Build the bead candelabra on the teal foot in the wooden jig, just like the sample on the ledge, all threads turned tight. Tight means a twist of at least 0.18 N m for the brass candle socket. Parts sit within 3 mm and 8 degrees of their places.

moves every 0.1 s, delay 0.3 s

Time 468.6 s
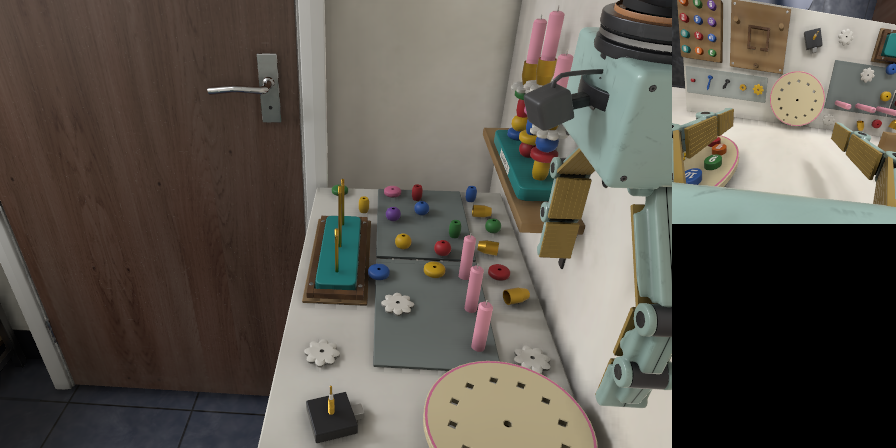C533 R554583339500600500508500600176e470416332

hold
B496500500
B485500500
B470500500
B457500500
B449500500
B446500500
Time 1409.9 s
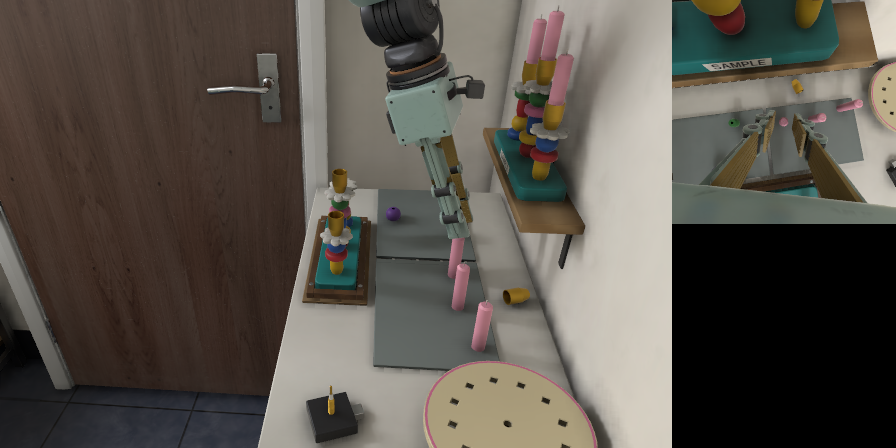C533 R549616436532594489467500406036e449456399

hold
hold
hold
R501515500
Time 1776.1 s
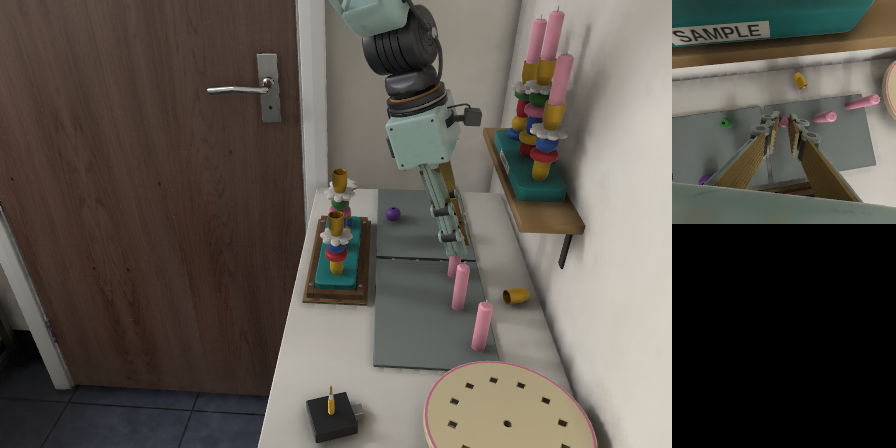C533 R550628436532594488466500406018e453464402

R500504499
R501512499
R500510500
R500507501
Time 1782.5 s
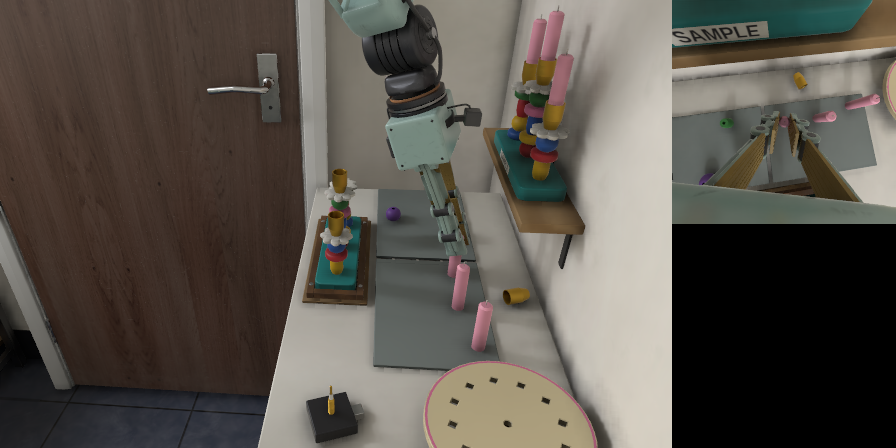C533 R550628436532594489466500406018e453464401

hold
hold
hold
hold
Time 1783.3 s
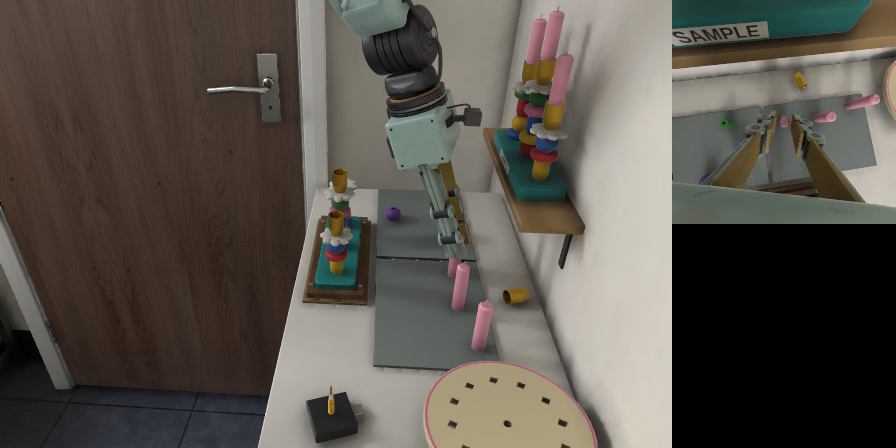C533 R550628436532594489466500406030e453464401

R500481500
R500493500
hold
hold
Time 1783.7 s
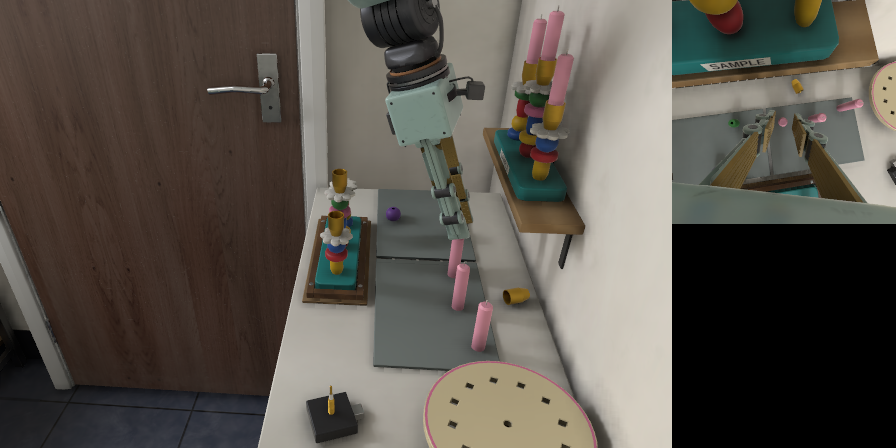C533 R549616436532594489466501406036e449457399

hold
hold
hold
R500515500
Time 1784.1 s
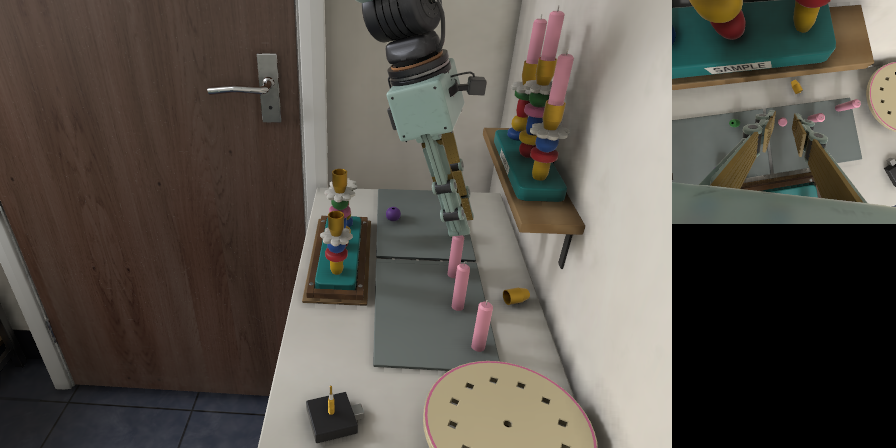C533 R549616436532594489466500406036e449456399

R500530501
R501533501
R500522500
R500509500
hold
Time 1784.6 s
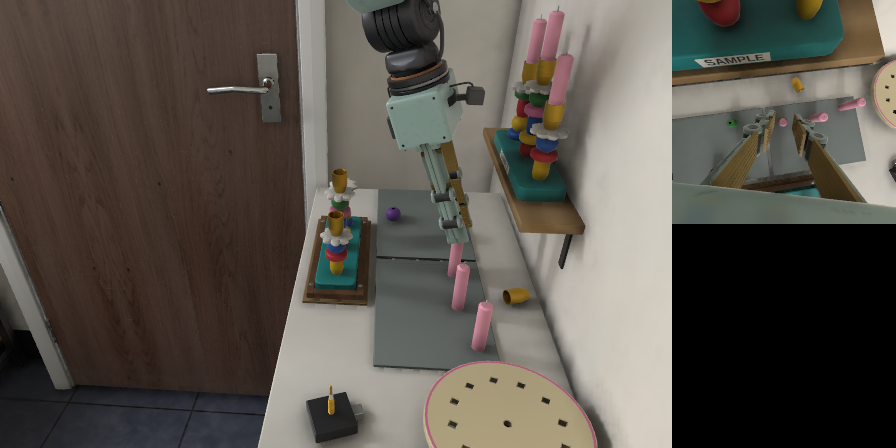C533 R549624436532594488466500406036e452462401

hold
R500500500500499500478
hold
R500500500500500500500
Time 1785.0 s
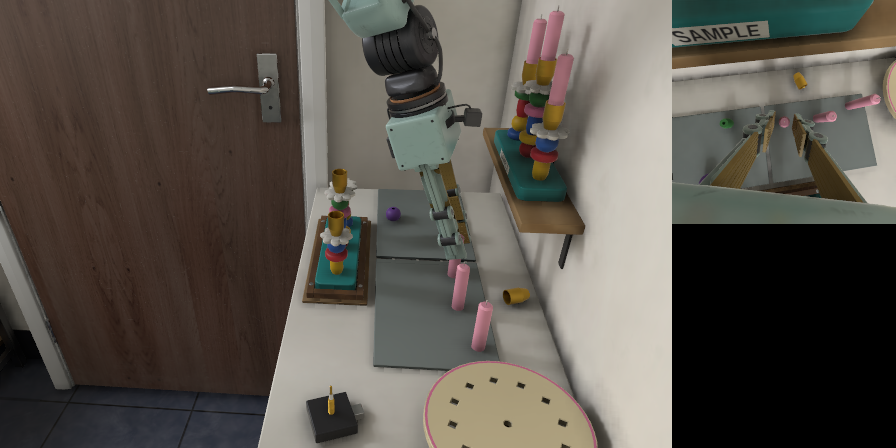C533 R550628436532594489466500406036e453464401

hold
hold
hold
hold
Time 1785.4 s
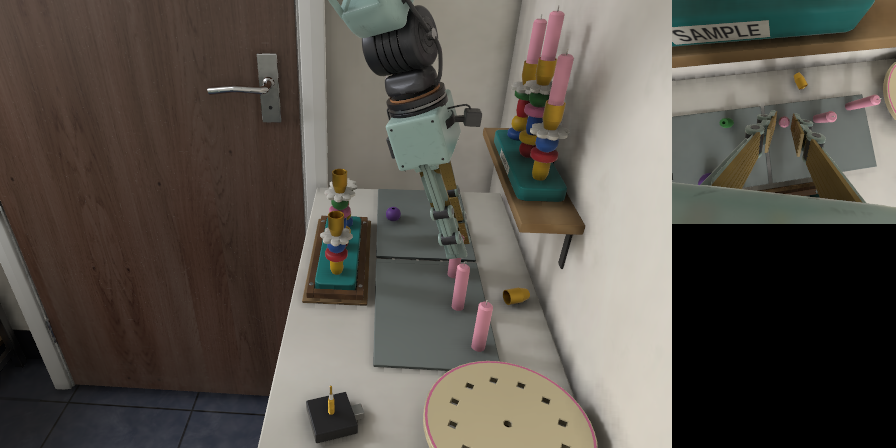C533 R550628436532594489467500406019e453464401

R500500500500500500493
R500500500500500500504
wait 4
R500492500
R500486499
R499491499
R500503500
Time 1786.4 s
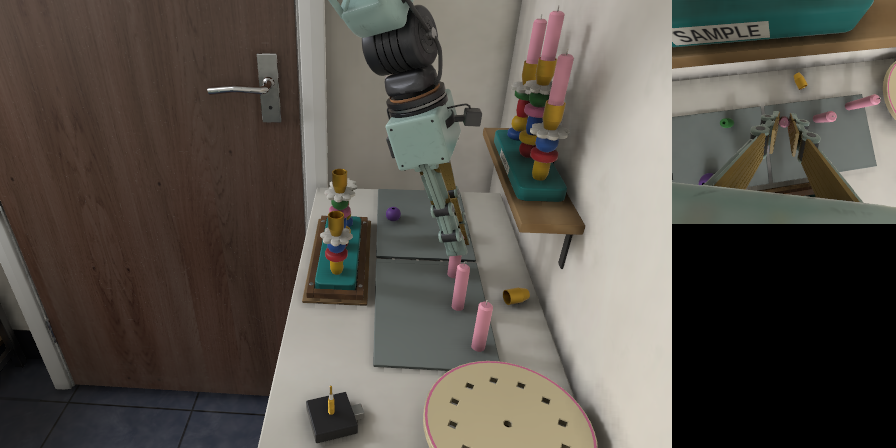C533 R550627436532594489467500406018e452463401

R501510500
R500509500
R500506500
hold
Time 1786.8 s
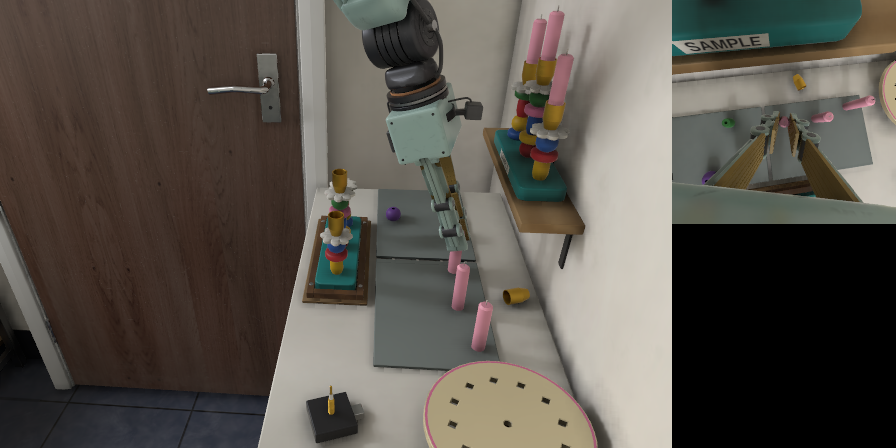C533 R550626436532594489467500406018e452463401

hold
hold
hold
R500500500500500500511
hold
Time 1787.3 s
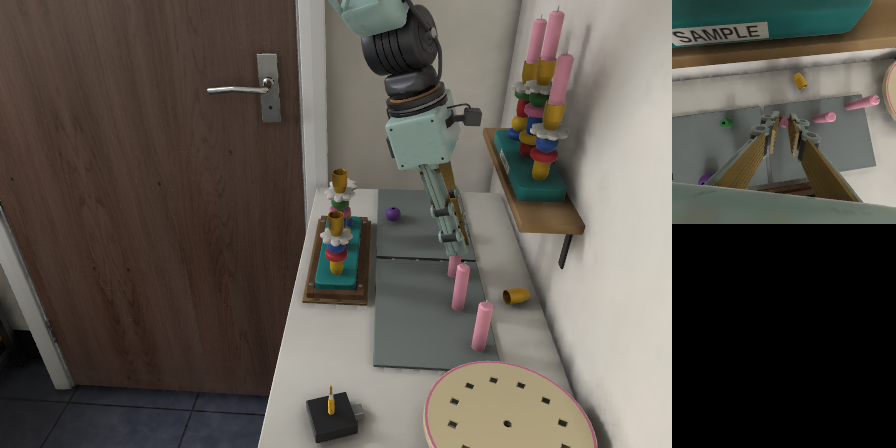C533 R550628436532594489467500406018e453464401

hold
hold
hold
hold
R500483500
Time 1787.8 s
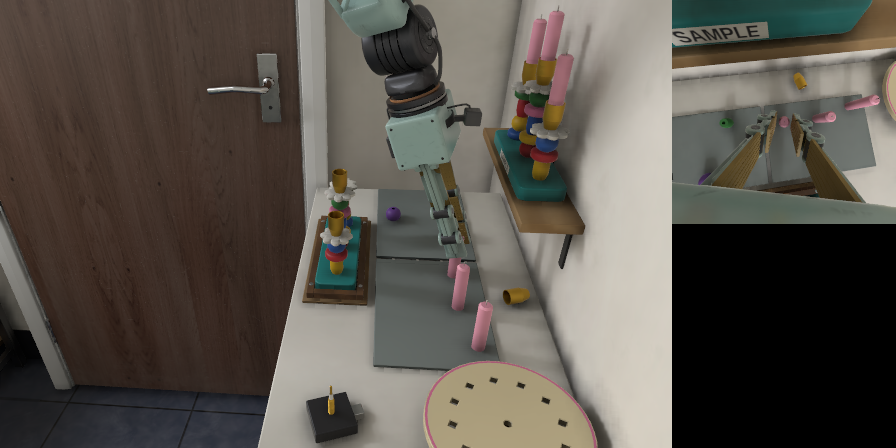C533 R550628436532594489467500406030e453464401

R500468500500500500506
R499467500
R500481500
R500493500
hold
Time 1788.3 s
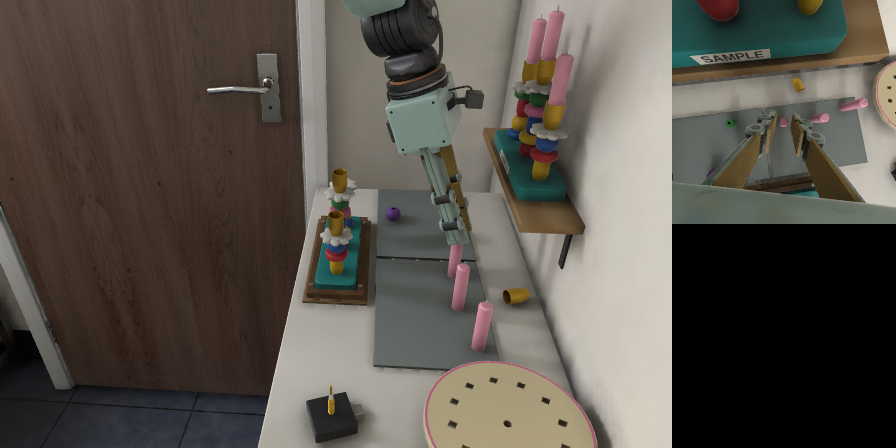C533 R549617436533594489467501406036e449457399

hold
hold
hold
hold
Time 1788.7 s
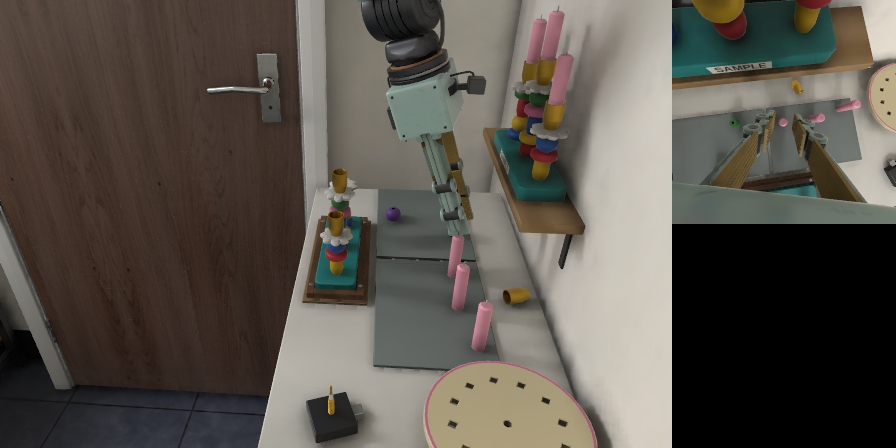C533 R549616436532594489467500406036e449456399

R500515500
R500530500
R501533500
R500522500
R500509500
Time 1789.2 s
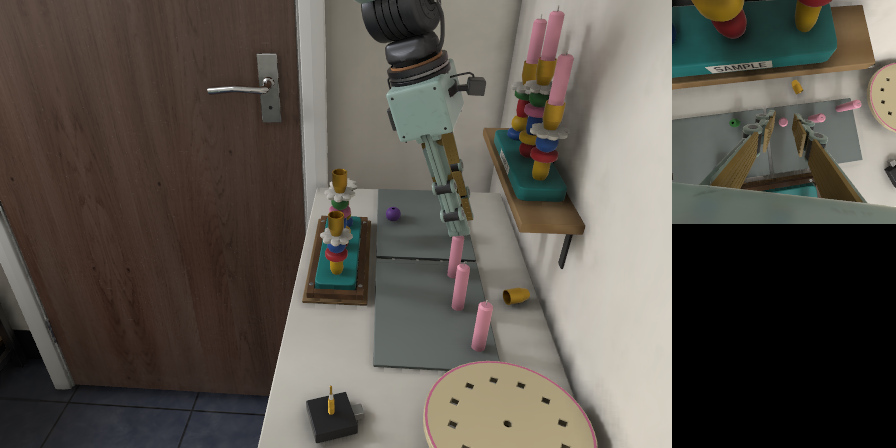C533 R549622436532594489467500406036e451460400

R499505500
hold
R500500500500500500478
hold
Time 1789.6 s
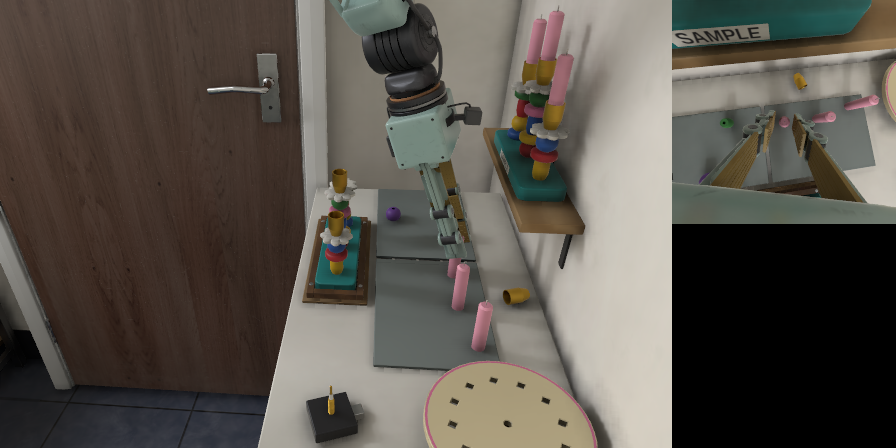C533 R550628436532594489467500406036e453464401

hold
hold
hold
hold
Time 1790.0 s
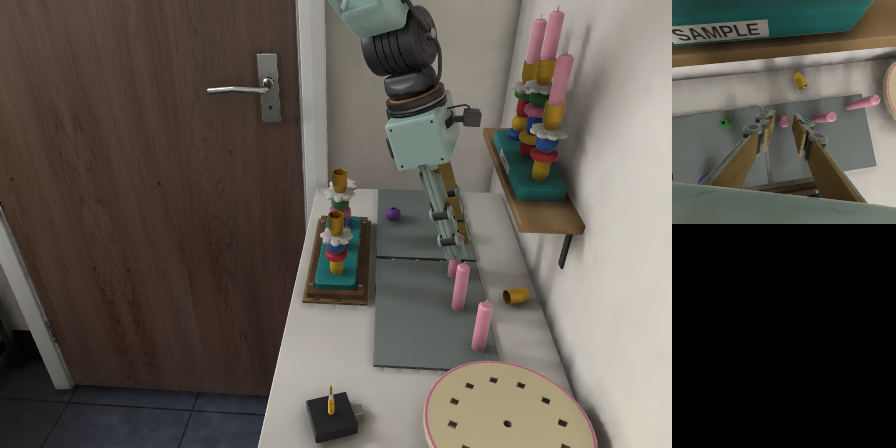C533 R550628436532594489467500406025e453464401

hold
R500500500500500500493
R500500500500500500504
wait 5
R500491500
R500484500
R499490500
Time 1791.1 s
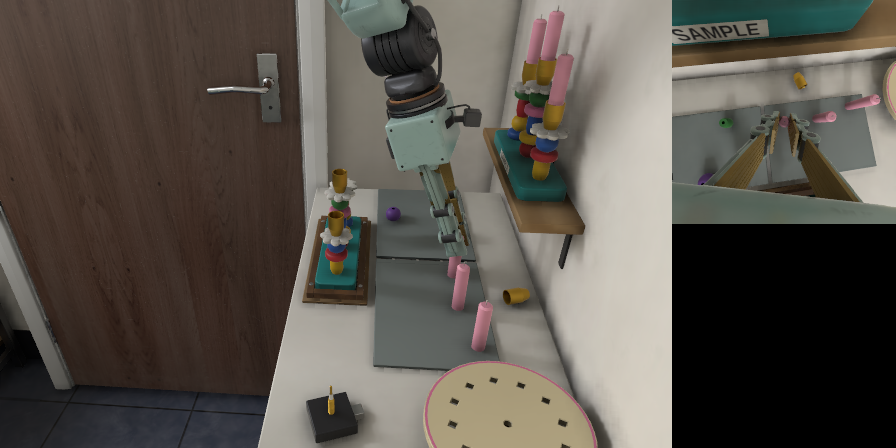C533 R549628436532594489467500406018e453464401

R500504500
R501511500
R501509500
R500506500
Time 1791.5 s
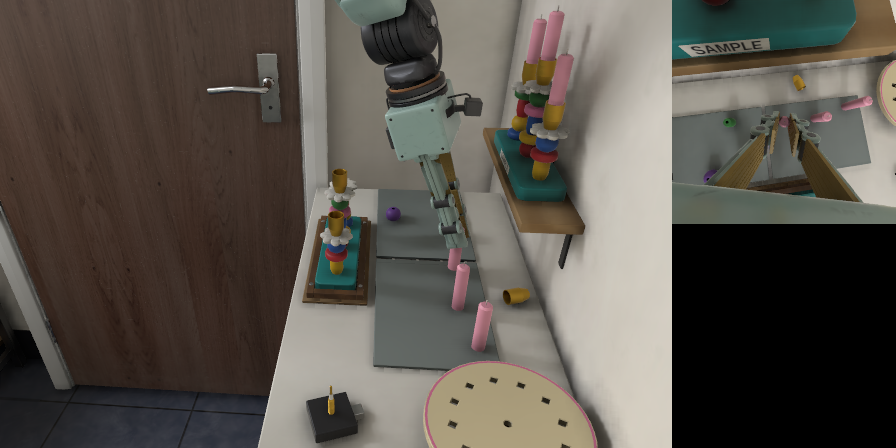C533 R549625436532594489467500406018e452462401

R500503500
hold
hold
R500500500500500500511
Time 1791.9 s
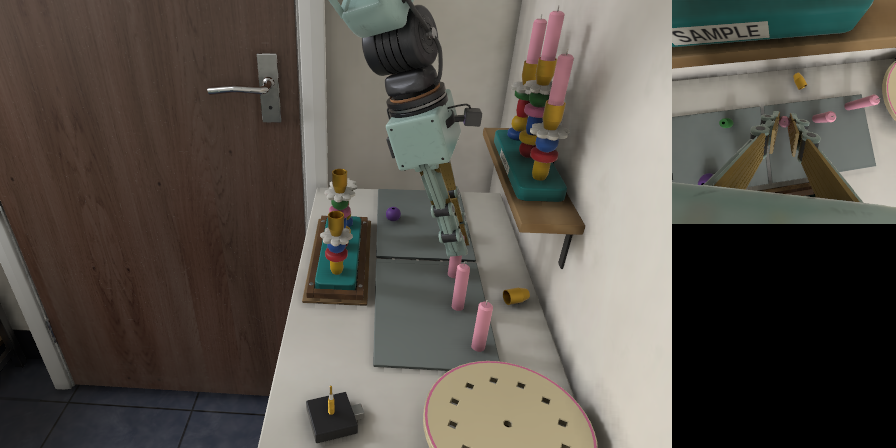C533 R550628436532594489467500406018e453464401

hold
hold
hold
hold
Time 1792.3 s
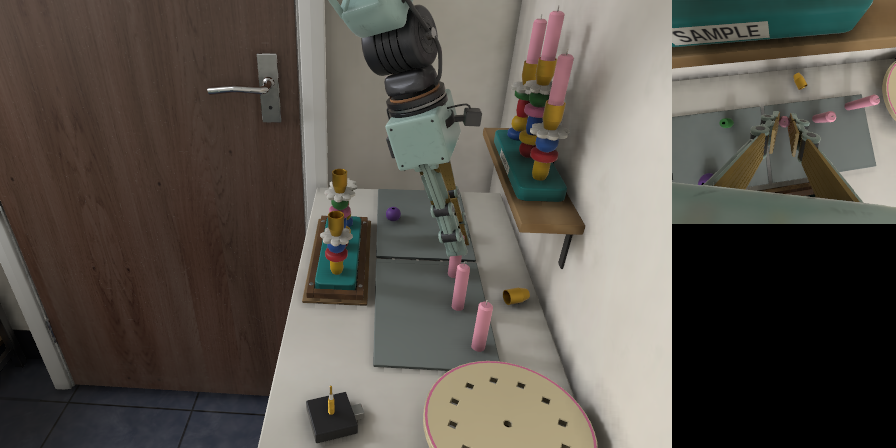C533 R550628436532594489467500406029e453464401

hold
hold
hold
hold
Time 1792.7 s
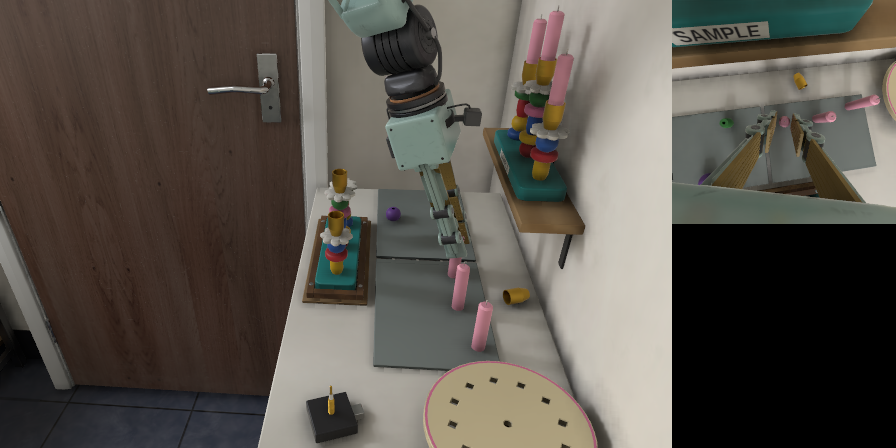C533 R550628436532594489467500406030e453464401

hold
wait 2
R500483500
R500468500500500500506
R499467500
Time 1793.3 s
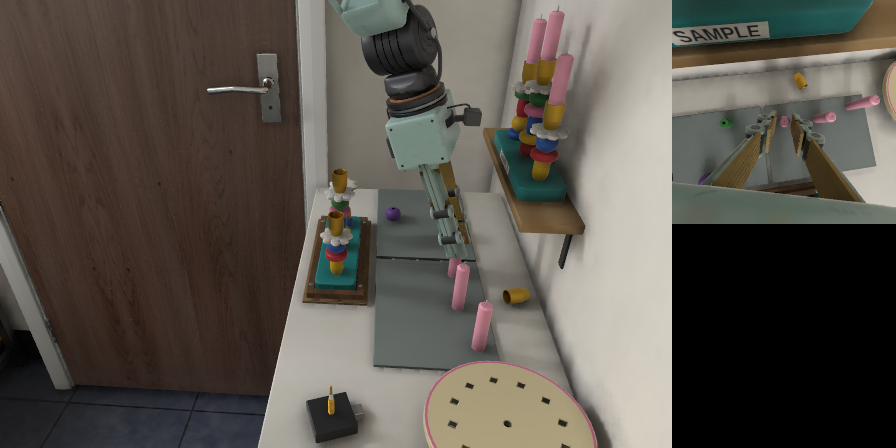C533 R550628436532594489467500406030e453464401

R500481500
R500493499
hold
hold
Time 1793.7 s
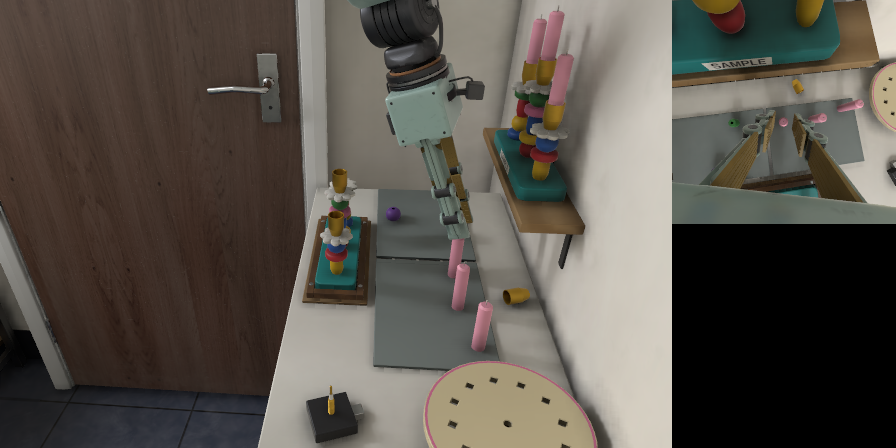C533 R549617436533594489467500406036e449457399

hold
hold
hold
R500515501
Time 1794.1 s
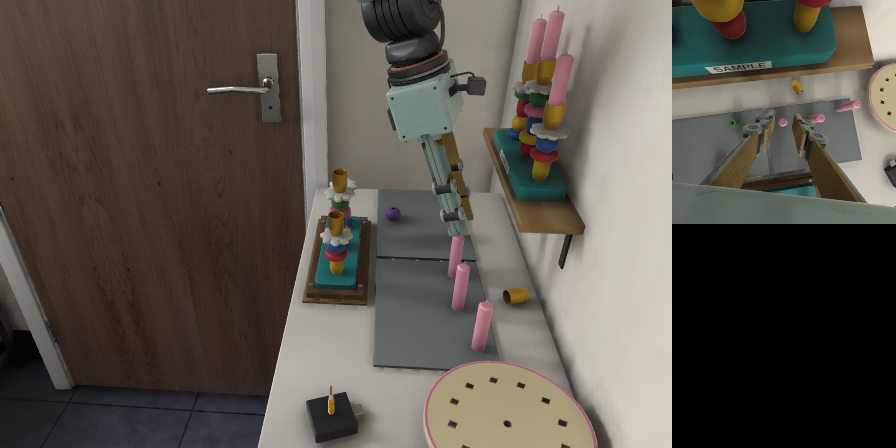C533 R549616436532594489467500406036e449456399

R500529501
R501533501
R500523500
R500510500
hold
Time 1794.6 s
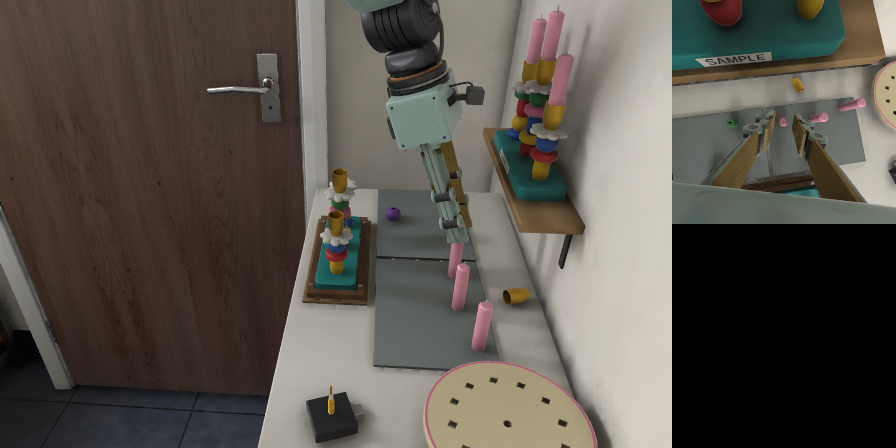C533 R550624436532594488467500406036e452462401

hold
R500500500500500500478
hold
hold
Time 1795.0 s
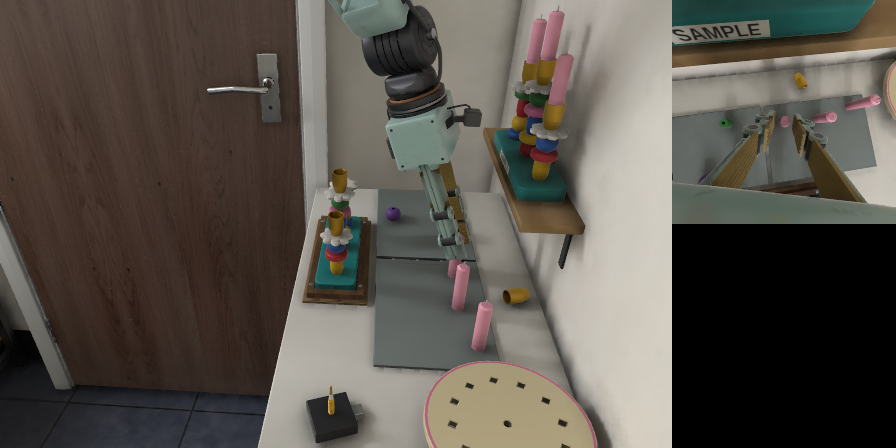C533 R550628436532594489467500406036e453464401

hold
hold
hold
hold
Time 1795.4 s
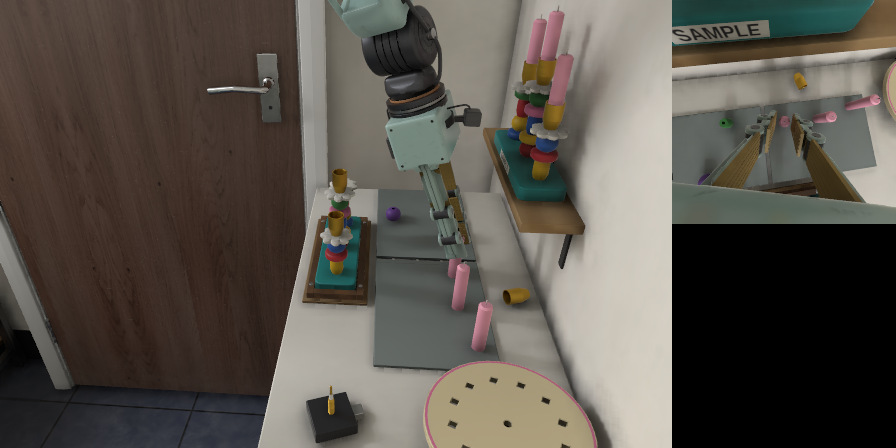C533 R550628436532594489467500406019e453464401

R500500500500500500493
R500500500500500500504
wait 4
R500491500
R500484500
R499490500
R500504500
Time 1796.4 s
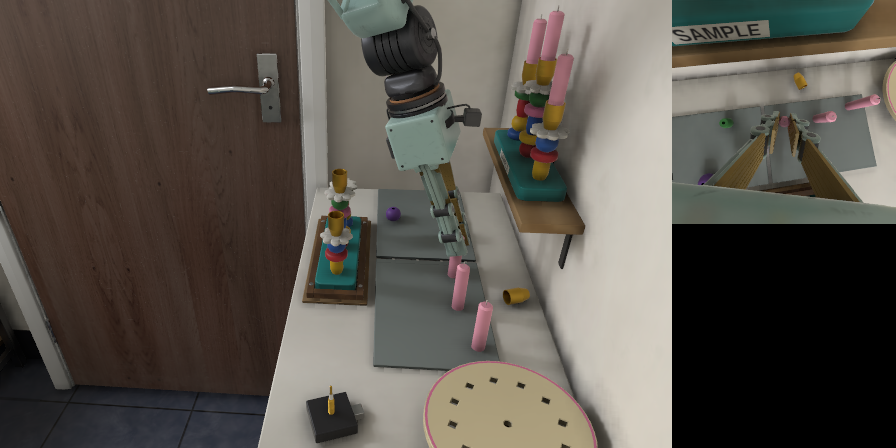C533 R550627436533594489467500406018e452463401

R501511500
R500510500
R500506500
hold
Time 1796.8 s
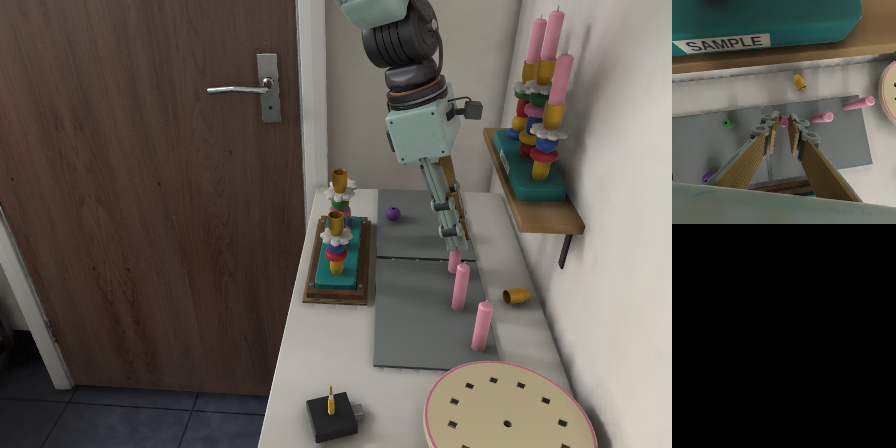C533 R550626436532594488467500406018e452463401

hold
R500500500
R500501500500500500511
hold
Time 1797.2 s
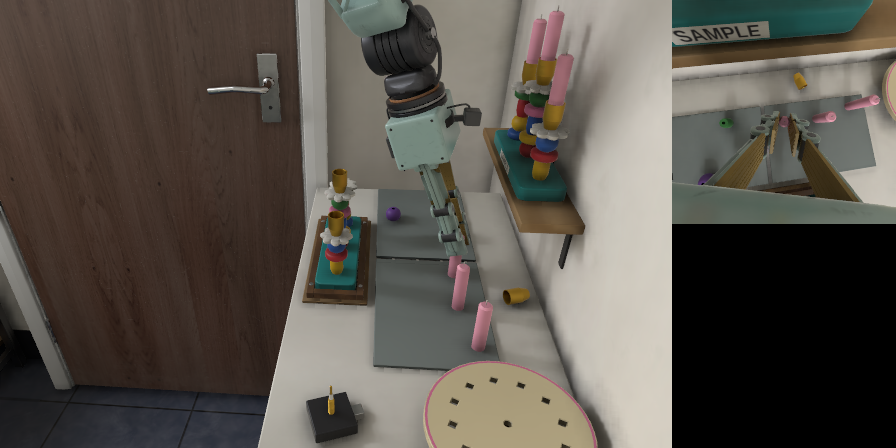C533 R550628436532594489467500406018e453464401

hold
hold
hold
hold
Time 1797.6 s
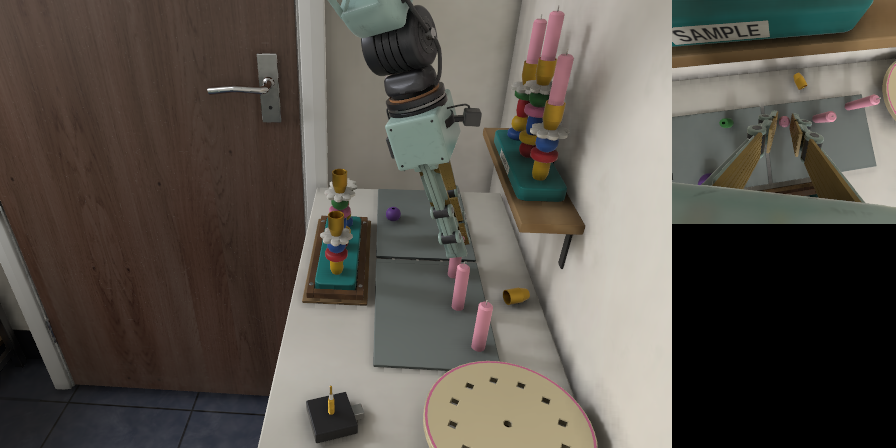C533 R550628436532594489467500406030e453464401

hold
R500483500
R500467500500500500506
R499466500
R500481500
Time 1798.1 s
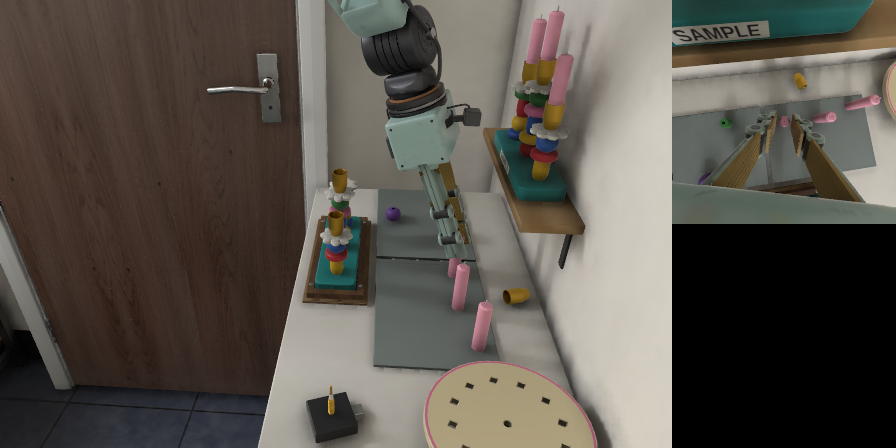C533 R550626436533594489467500406030e452462401

R500494499
hold
hold
hold
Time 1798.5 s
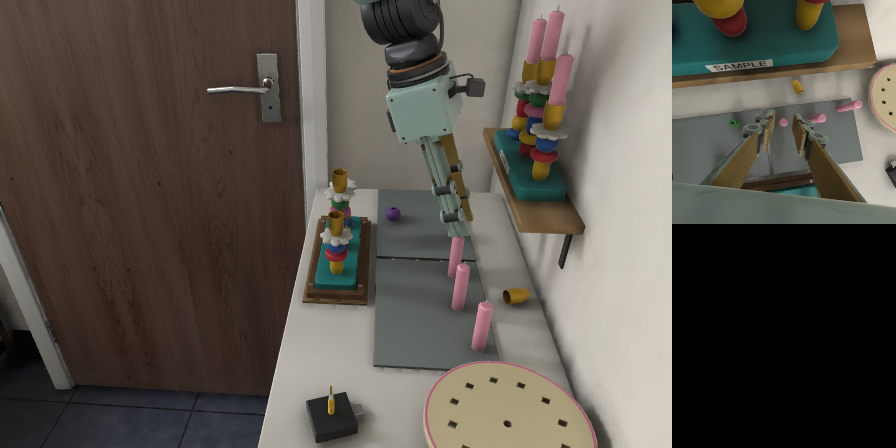C533 R549616436533594489467500406036e449456399

hold
hold
R500515501
R500529501
R501533501
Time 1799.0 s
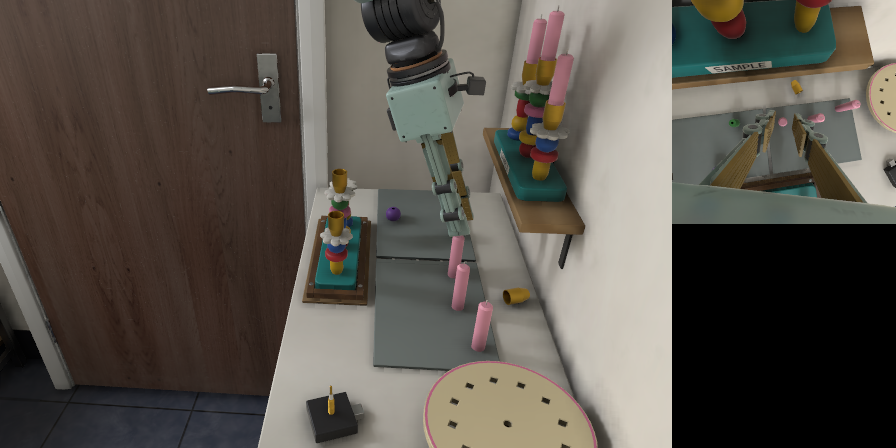C533 R549616436532594489467500406036e449456399

R500522500
R500510500
hold
hold
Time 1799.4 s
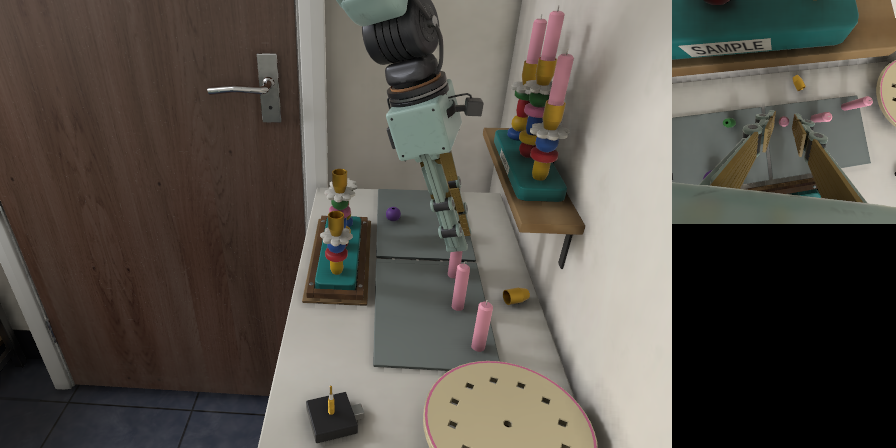C533 R550627436532594488467500406036e452463401

R500499500500500500478
hold
hold
hold
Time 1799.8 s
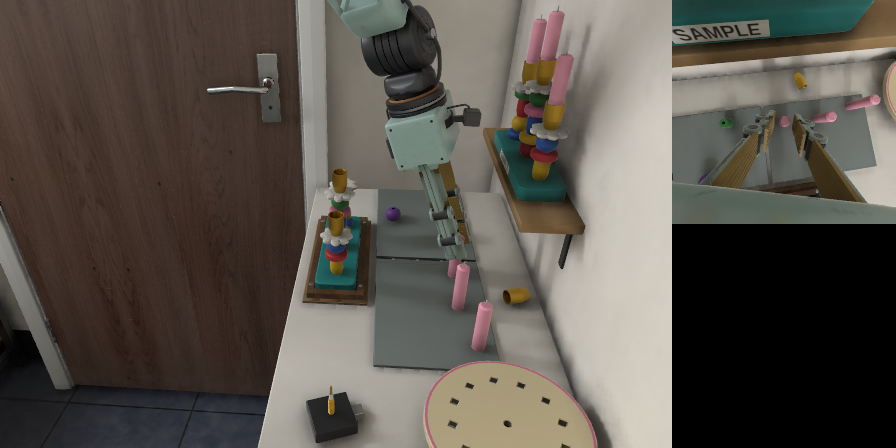C533 R550628436533594489467500406036e453464401

hold
hold
hold
R500500500500500500493
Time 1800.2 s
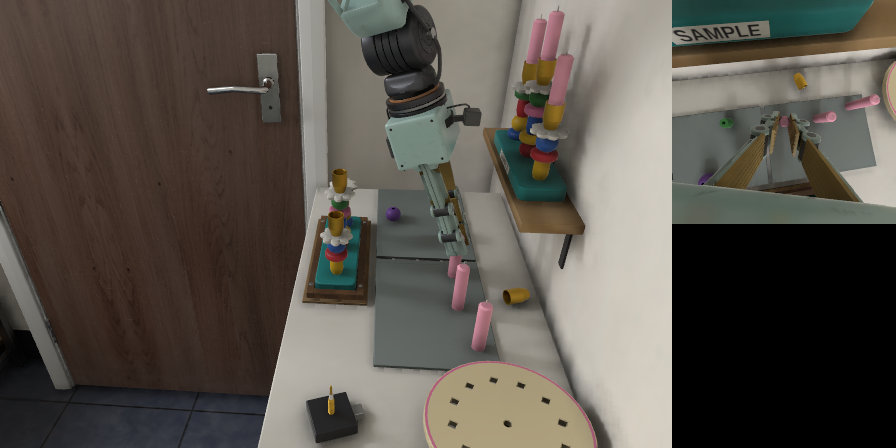C533 R550628436532594489467500406019e453464401

R500500500500500500504
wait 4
R500491500
R500484500
R499490500
R500504500
R501512500
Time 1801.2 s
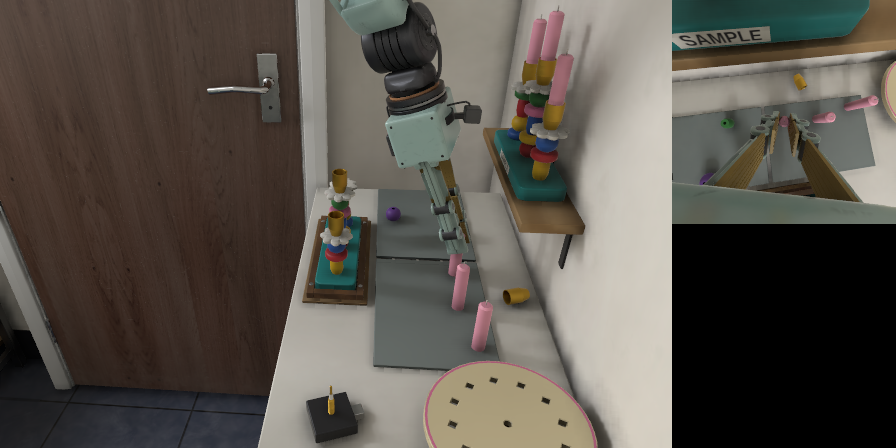C533 R549624436533594489467500406018e451462401

R500510500
R500506500
hold
hold
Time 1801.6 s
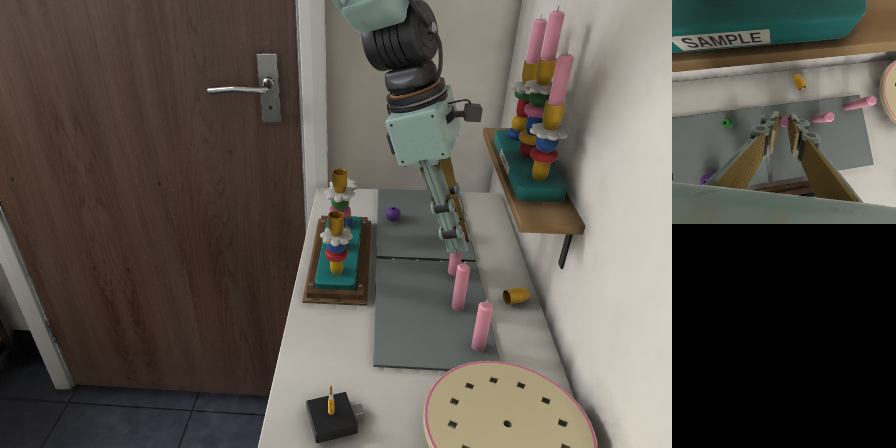C533 R550627436532594488467500406018e452464401

hold
R500500500500500500511
hold
hold
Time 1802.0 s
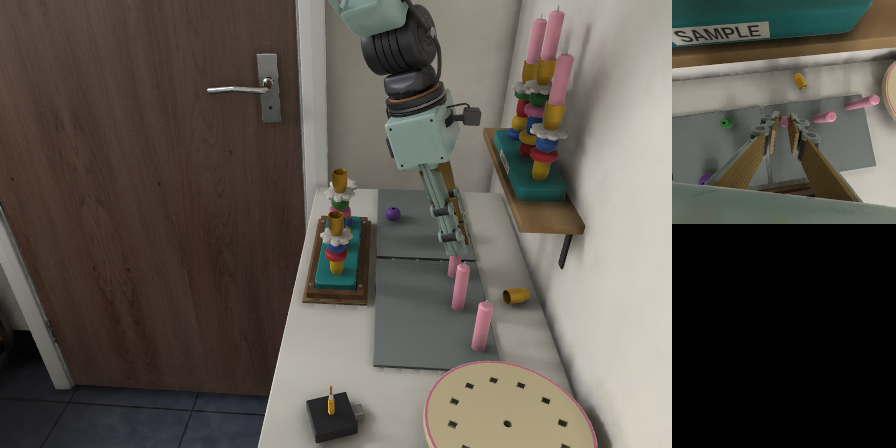C533 R550628436533594489467500406018e453464401

hold
hold
hold
hold
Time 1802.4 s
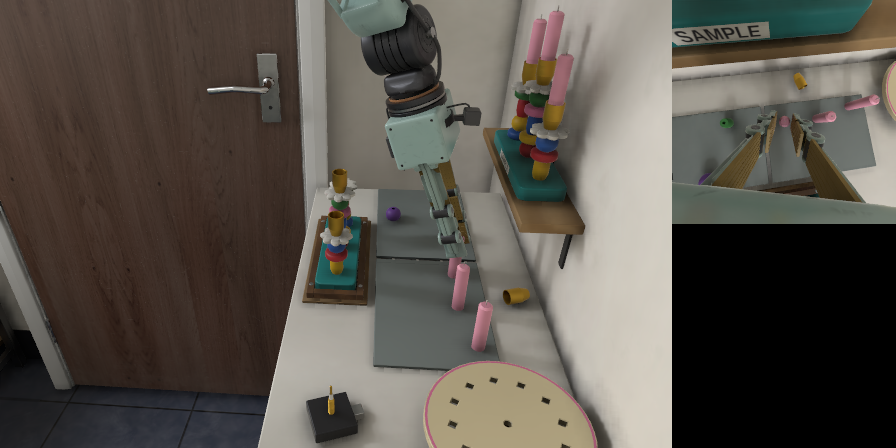C533 R550628436533594489467500406030e453464401

hold
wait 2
R500483500
R500468500500500500506
R499467500
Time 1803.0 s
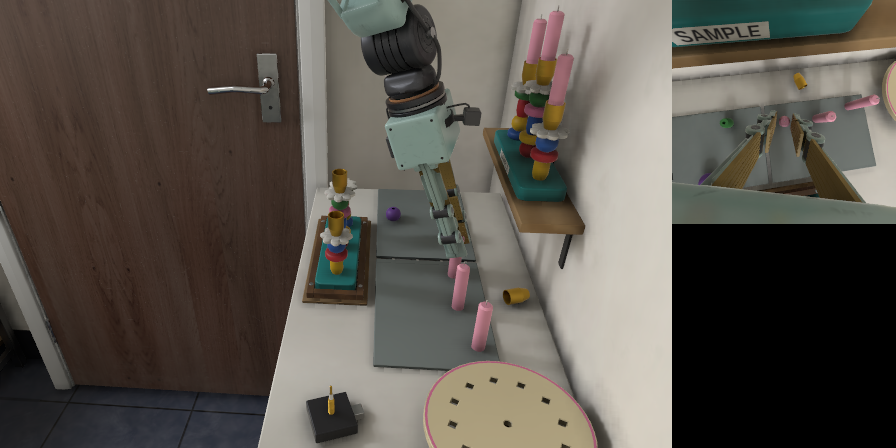C533 R549627436532594488467500406030e453464401

R500481500
R500494499
hold
hold
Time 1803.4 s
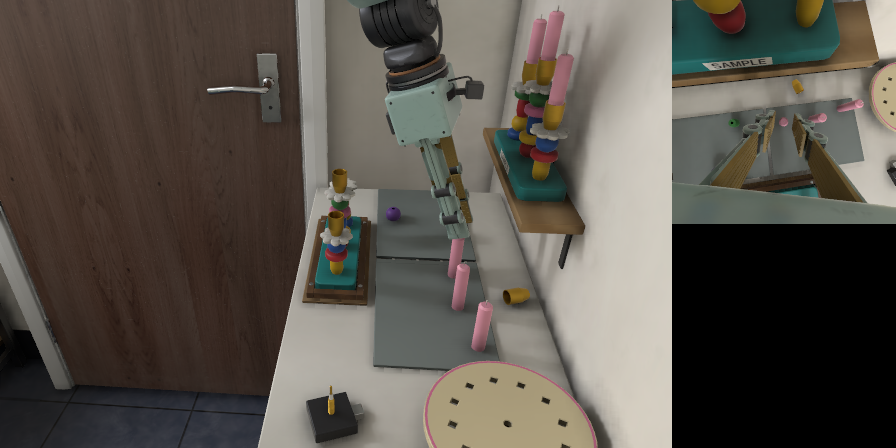C533 R549617436533594489467500406036e449457399

R500500501
hold
hold
hold
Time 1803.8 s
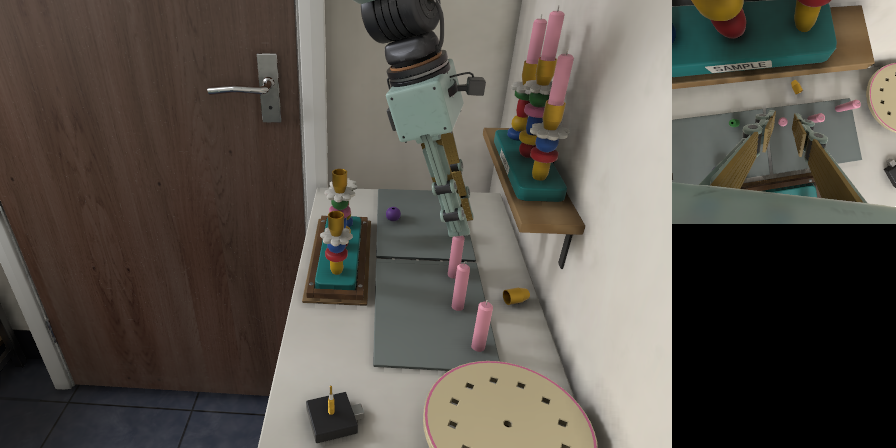C533 R549616436533594489467500406036e449456399

R500516500
R501530500
R501533500
R500522499
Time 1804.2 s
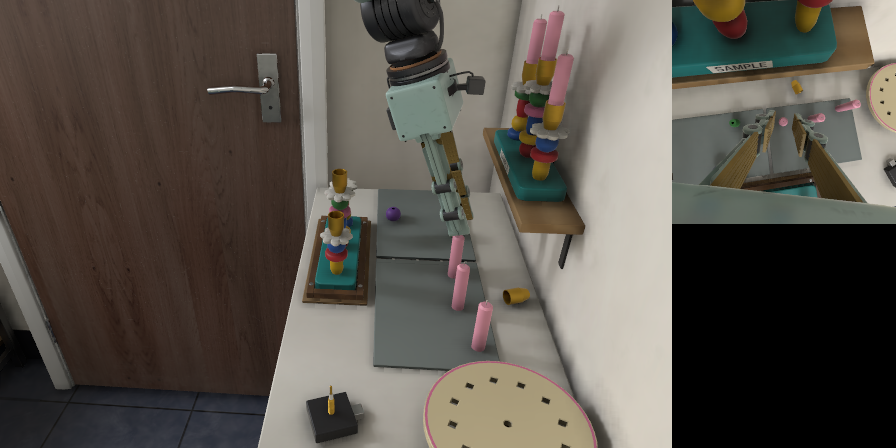C533 R549620436532594489467500406036e449458399

R500510500
hold
hold
R500499500500500500478
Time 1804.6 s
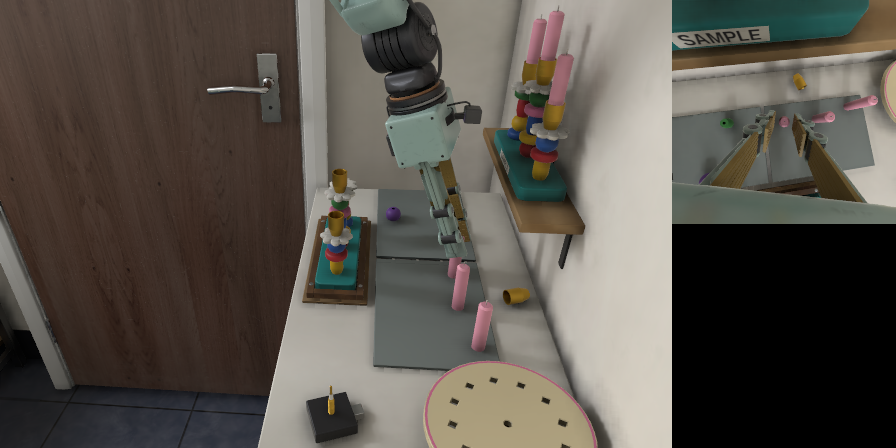C533 R550628436532594488467500406036e453464401

hold
hold
hold
hold
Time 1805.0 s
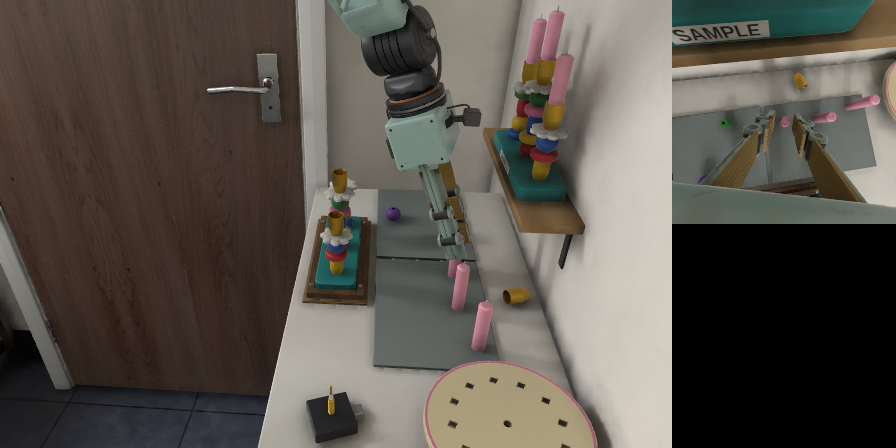C533 R550628436533594488467500406029e453464401

hold
hold
R500500500500500500493
R500500500500500500504
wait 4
R500491500
R500484500
R499490499
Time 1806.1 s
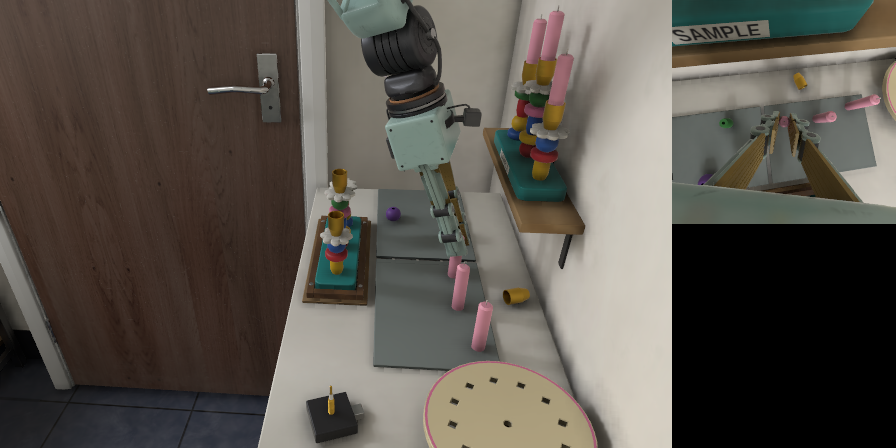C533 R550628436533594488467500406018e453464401

R500504500
R501512500
R500510500
R500506500
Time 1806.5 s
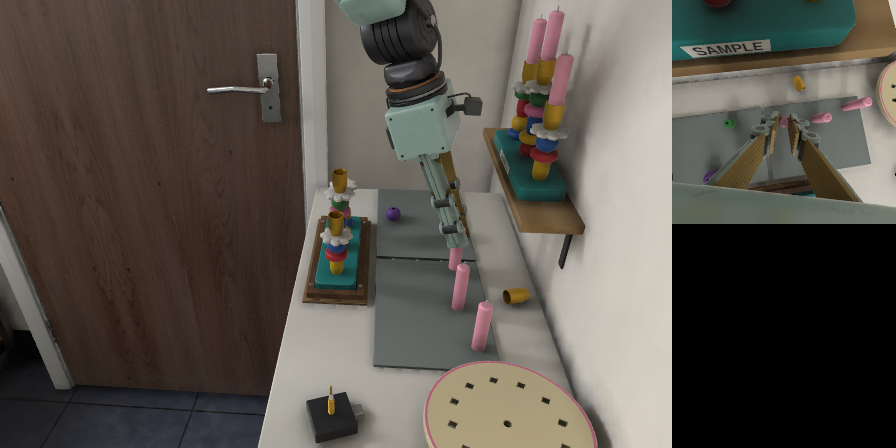C533 R549624436532594489467500406018e452462401

hold
hold
hold
R500501500500500501511
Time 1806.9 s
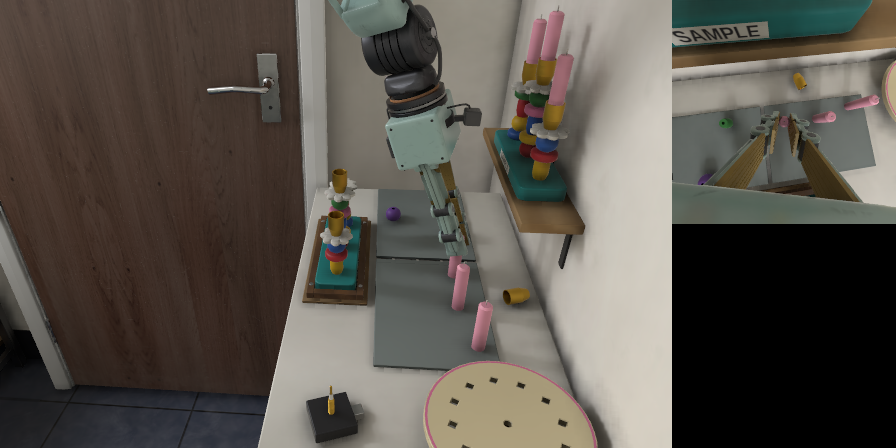C533 R550628436533594488467500406018e453464401

hold
R500500500
hold
hold
